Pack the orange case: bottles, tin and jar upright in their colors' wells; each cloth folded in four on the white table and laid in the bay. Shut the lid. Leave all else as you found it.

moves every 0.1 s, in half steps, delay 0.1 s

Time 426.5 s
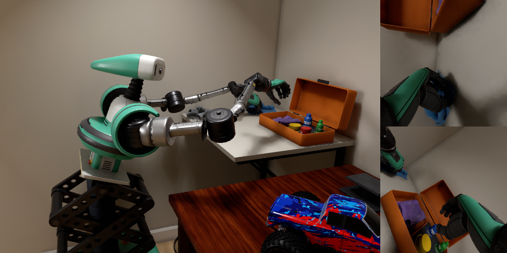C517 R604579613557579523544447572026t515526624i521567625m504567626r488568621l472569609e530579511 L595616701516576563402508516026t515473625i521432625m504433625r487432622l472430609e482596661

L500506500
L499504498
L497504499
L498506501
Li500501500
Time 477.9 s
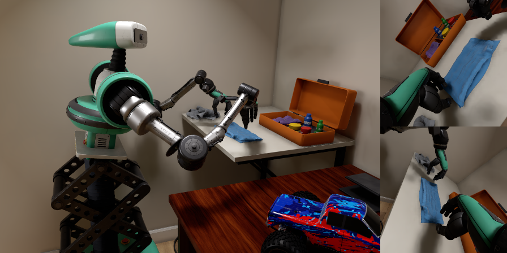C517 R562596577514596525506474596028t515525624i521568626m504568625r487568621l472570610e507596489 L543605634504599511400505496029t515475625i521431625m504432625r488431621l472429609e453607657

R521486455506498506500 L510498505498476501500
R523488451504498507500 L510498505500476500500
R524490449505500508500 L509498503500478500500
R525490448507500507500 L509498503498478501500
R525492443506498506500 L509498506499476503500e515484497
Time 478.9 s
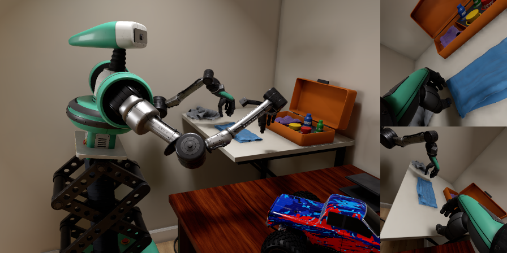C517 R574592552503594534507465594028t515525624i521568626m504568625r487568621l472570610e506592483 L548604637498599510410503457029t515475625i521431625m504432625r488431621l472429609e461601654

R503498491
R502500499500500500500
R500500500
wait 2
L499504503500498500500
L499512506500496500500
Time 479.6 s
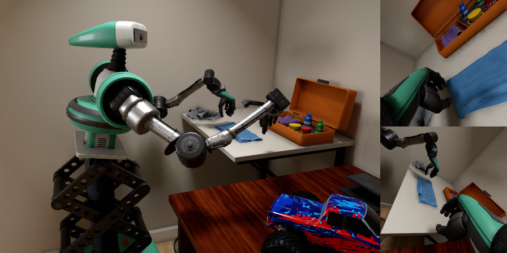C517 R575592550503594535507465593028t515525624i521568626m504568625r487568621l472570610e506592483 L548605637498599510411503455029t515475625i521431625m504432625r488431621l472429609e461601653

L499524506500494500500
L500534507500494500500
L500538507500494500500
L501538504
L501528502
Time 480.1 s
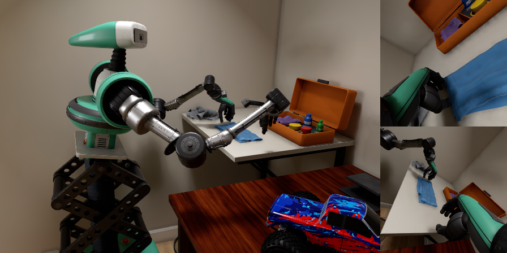C517 R575592550503594535507465593028t515525624i521568626m504568625r487568621l472570610e506592483 L548614639498600510413503451029t515475625i521431625m504432625r488431621l472429609e458605653

L500518500
hold
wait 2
L500500500
L500504500
L498506501
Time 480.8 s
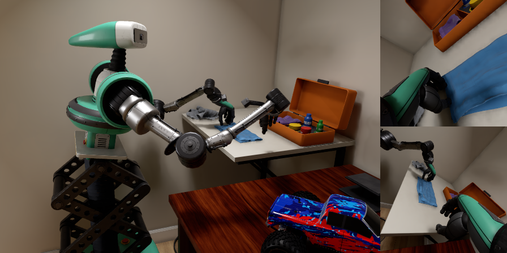C517 R575592550503594535507465593028t515525624i521568626m504568625r487568621l472570610e506592483 L549616639498600510413503451029t515475625i521431625m504432625r488431621l472429609e458606653

L498506501
L498506501
L498506501
Li500501500
L501506502t499500500
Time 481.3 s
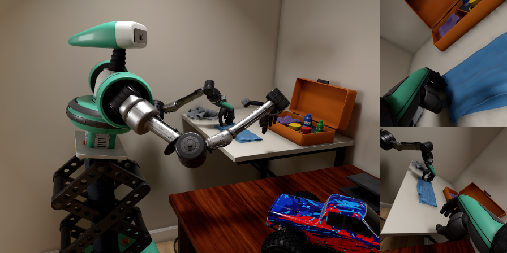C517 R575592550503594535507465593028t515525624i521568626m504568625r487568621l472570610e506592483 L548617639498600510413503451028t515475625i521431625m504432625r488431621l472429609e457607653

hold
L498506501i499500500
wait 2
Lt500497500i500502500m500503500r500502500l500503500
Lt500494500i500504500m500505500r500504500l500505500
L499508503l500505500
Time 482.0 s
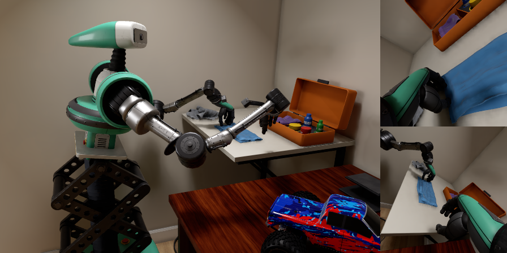C517 R575592550503594535507465593028t515525624i521568626m504568625r487568621l472570610e506592483 L548617639498600510413503451027t515474625i521432625m504433625r488432621l472431609e457607653

Lt500495500i500504500m500505500r500504500l500505500
Lt500495500i501504500m500505500r500504500l500505500
Lt500495500i501505500m500505500r500504500l500505500
L498508501501500502500t500494500i500505500m500505500r500504500l500505500
Lt501494500i500505500m500505500r500504500l500505500
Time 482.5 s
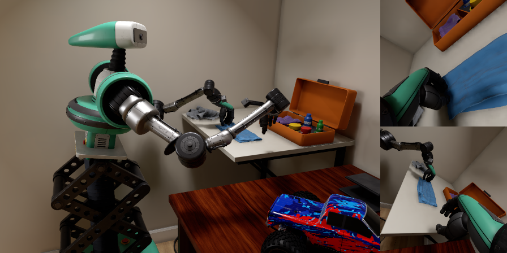C517 R575592550503594535507465593028t515525624i521568626m504568625r487568621l472570610e506592483 L549617639499599510413504451012t514467625i521437626m504442625r488439621l472439609e457607653

Lt501494500i500506500m500505500r500504500l500505500
Lt501493500i500506500m500505500r500504500l501505500
Lt500493499i500501499m500505500r500504500l501505500
Lt500492499m500505500r500504500l500505500
Lt500493499m500506499r500504500l500505500
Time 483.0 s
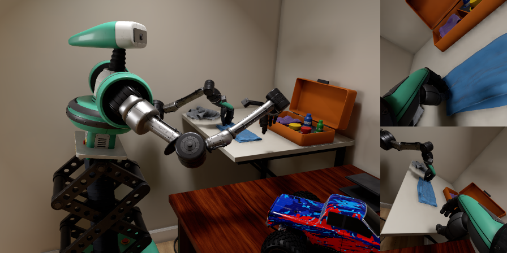C517 R575592550503594535507465593028t515525624i521568626m504568625r487568621l472570610e506592483 L549617639499599510413504451001t515460625i521441626m504448626r488445621l473446609e457607653

Lt500495499i500501500m500502499r500505500l500501500
L500506500t501493497i500505499m501503498r500504500
L500508500t501489496i500507499m501504498r500503500l501500500
Lm501505498l500501500
hold
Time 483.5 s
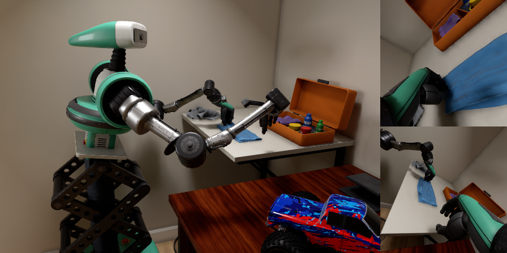C517 R575592550503594535507465593028t515525624i521568626m504568625r487568621l472570610e506592483 L549617639498599510413504451000t516456624i521441626m504451625r488451622l473449609e457607653

hold
Lr500501500
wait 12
L499504498501500502500
L501498497504500499500
L501488494505502497500
L502476492507504496500
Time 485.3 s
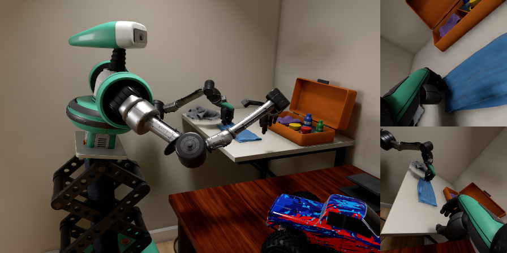C517 R575592550503594535507465593028t515525624i521568626m504568625r487568621l472570610e506592483 L549617639499599512413505451000t516456624i522441626m504452625r488452621l472450609e457606653

L504466488511506495500i499506498
L506462484513506494500
L507460481513506494500
L509460477512506497500e521472503
L510460475512506497500e524462508
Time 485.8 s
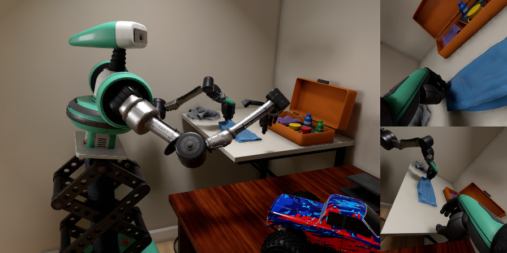C517 R575592550503594535507465593028t515525624i521568626m504568625r487568621l472570610e506592483 L550607635505597522411514457000t516456624i521441626m504452625r488452621l472450609e461602653

L510464475512506497500e523466502
L511470476511504498500
L508478480508504497500
L505486485
L503492491503502498500
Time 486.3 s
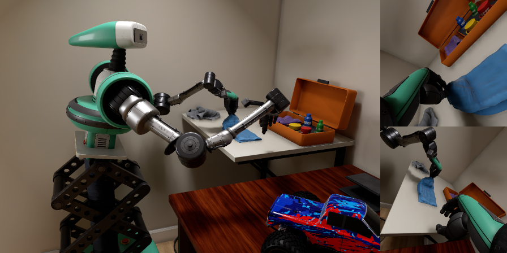C517 R575592550503594535507465593028t515525624i521568626m504568625r487568621l472570610e506591483 L553600630508595531410520462000t516455624i521441626m504452625r488452621l472450609e465596652

L502494496
hold
hold
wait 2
L503496493503502501500
L505490485506504501500
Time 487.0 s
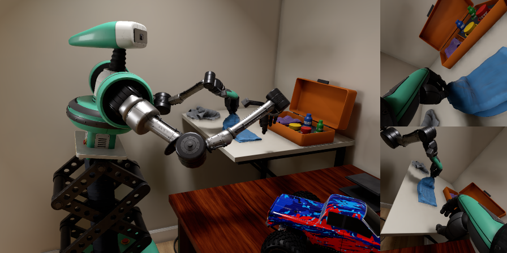C517 R575592550503594535507465593028t515525624i521568626m504568625r487568621l472570610e506592483 L553598629509594532410521463000t516455624i521441626m504452625r488452621l472450609e467595651

L510486475510504501500
L513484465513506501500
L516486456516510502500
L518490447520512501500
L522496445522510500500
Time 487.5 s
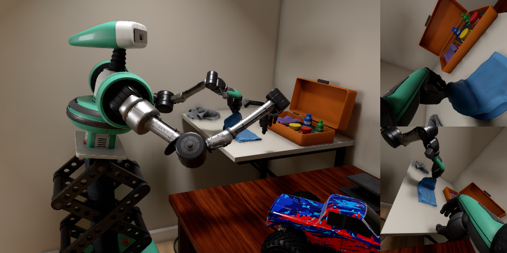C517 R575592550503594535507465593028t515525624i521568626m504568625r487568621l472570610e506592483 L556595621510591541407523470000t516455624i521441626m504452625r488452621l472450609e471592646

L523502444522510500500
L522508445523512502500e520476465
L520518446521514503500e520466475
L519526449521514503500e517462479
L520534451519514504500e517464475
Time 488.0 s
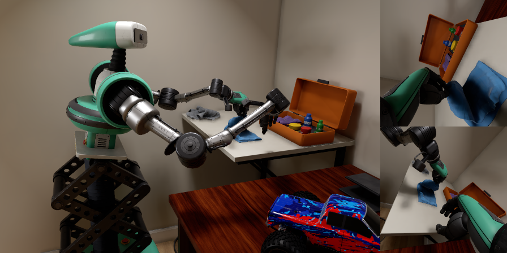C517 R575592550503594535507465593028t515525624i521568626m504568625r487568621l472570610e506592483 L562597607514581558405526486000t516455624i521441626m504452625r488452621l472450609e476585637

L519540452518512505500e515468469
L516544456517510503500e512470463
L518544457516510502500e510478457
L516542459514510503500e506494451
L514538462510506505500
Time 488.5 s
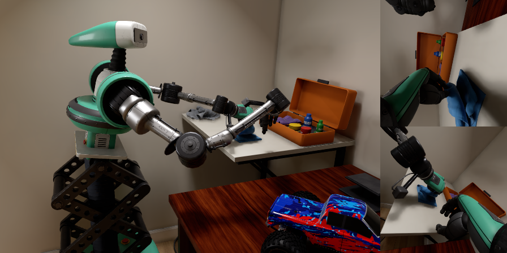C517 R575592550503594535507465593028t515525624i521568626m504568625r487568621l472570610e506592483 L568609594518569570403524501000t516455624i521441626m504452625r488452621l472450609e480577624

L512528471509504503500
L507520481506504501500
L504512488503504501500
L501506494
hold
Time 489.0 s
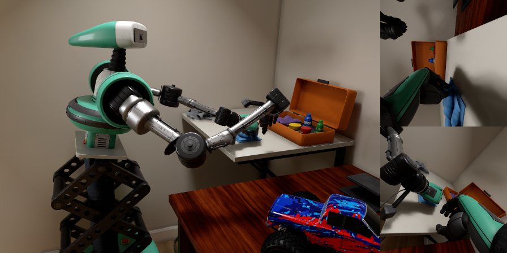C517 R575592550503594535507465593028t515525624i521568626m504568625r487568621l472570610e506591483 L571614589519565574402521506000t516455624i521441626m504452625r488452621l472450609e480578617

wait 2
L500498500
Lt500499499i500502499m500495500r499495501l499495501
L500496500t499511500i500495499m500486501r500489501l499488501
L499494498t499520501i500491500m500482501r499477502l500481500
L501492497500498500500t499520500i500490500m500486500r500482500l500484500
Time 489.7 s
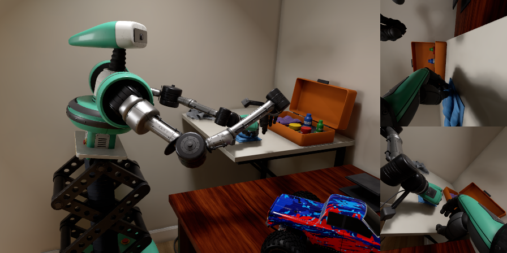C517 R575592550503594535507465593028t515525624i521568626m504568625r487568621l472570610e506591483 L571614588519565574402521506000t516457624i521440625m504448625r487447622l472445610e480578617

Lt500512500i500494500m500490500r500490499l501492499
L500496500l501496499
hold
hold
hold
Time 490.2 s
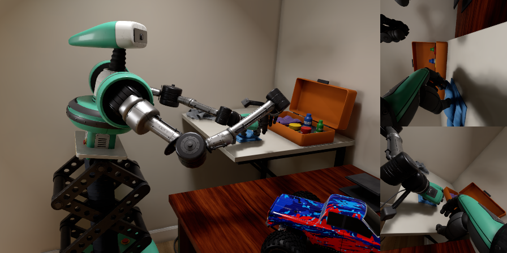C517 R575592550503594535507465593028t515525624i521568626m504568625r487568621l472570610e506591483 L571613588518565574402521505031t515476624i521431625m504431625r487431622l473429609e480578616

L498486501497502499500
L498472504496502501500
L497460507493502500500
L497454509490504499500
L492456520483508499500e503476563
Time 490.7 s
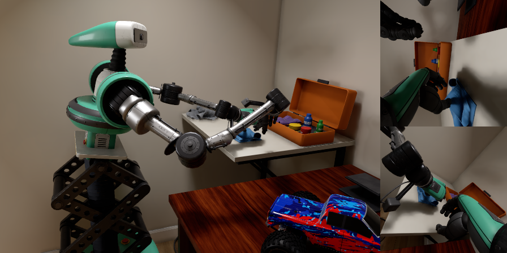C517 R575592550503594535507465593028t515525624i521568626m504568625r487568621l472570610e506591483 L570606589520569570403522506031t515476624i521431625m504430625r487431622l473428609e481575621

L488460529476512499500e499470587
L482464543471514500500e489472600
L476468551469514501500e478488605
L470472560469514501500
L467482567471514503500
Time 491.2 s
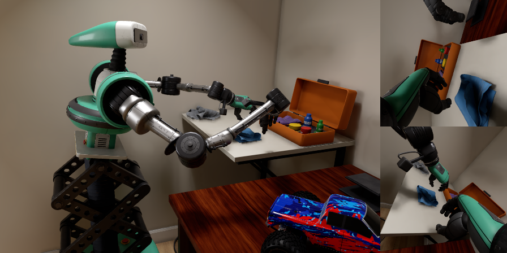C517 R575592550503594535507465593028t515525624i521568626m504568625r487568621l472570610e506591483 L566598598527582550404524512031t515476624i521431625m504430625r487431622l473428609e479570642

L469486566475512502500
L472492556481508500500
L480494539487506502500
L488498525491504501500
L494500513
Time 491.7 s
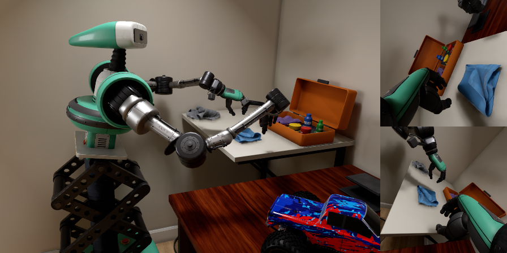C517 R575592550503594535507465593028t515525624i521568626m504568625r487568621l472570610e506592483 L559595611530590532405525516031t515476624i521431625m504430625r487431622l473428609e467574663

L498500504
hold
hold
Le501510494
L500500500e500540486
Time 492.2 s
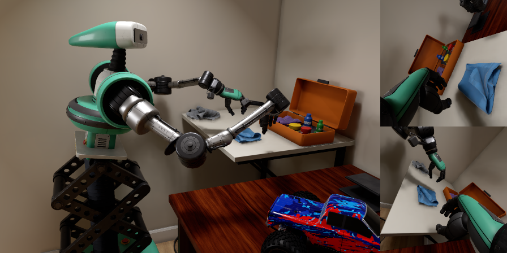C517 R575592550503594535507465593028t515525624i521568626m504568625r487568621l472570610e506592483 L559596612530590531405526517031t515476624i521431625m504430625r487431622l473428609e466576665

L500502500e499564472
L500504500e498572463
Le497570459
L497504499501500502500e497568452
Le495564446
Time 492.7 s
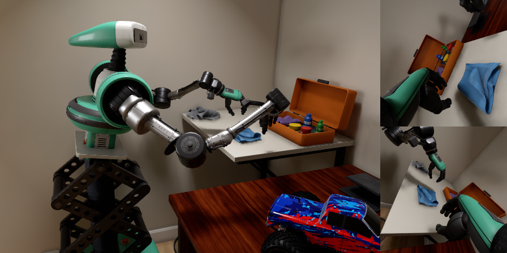C517 R575592550503594535507465593028t515525624i521568626m504568625r487568621l472570610e506592483 L559596612530590531405526516031t515476624i521431625m504430625r487431622l473428609e466590658

Le494554447
hold
L500500500
hold
hold
hold
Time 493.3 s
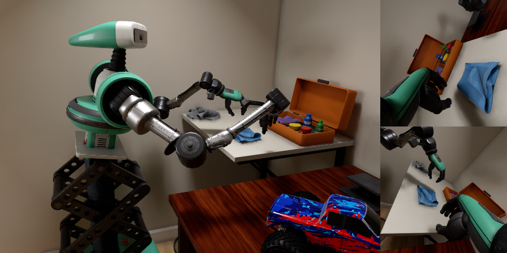C517 R575592550503594535507465593028t515525624i521568626m504568625r487568621l472570610e506592483 L559596612529590531405525516031t515476624i521431625m504430625r487431622l473428609e465600648

R498498504496502498500t500495500i500504500m500505500r500505500l500505500 L502496506499500498500
R498498508491504497500t500490500i500510500m500510500r500511500l500511500 L503494515499498498500e499492513
R498498516487506494500t500487500i500513500m500513500r500513500l501510500 L504490524498494497500e498482525
R495500522484506494500t500490500l501508499 L506488532497492495500e498478533
R492502532477508491500l500505499 L510486541494492494500e495484529
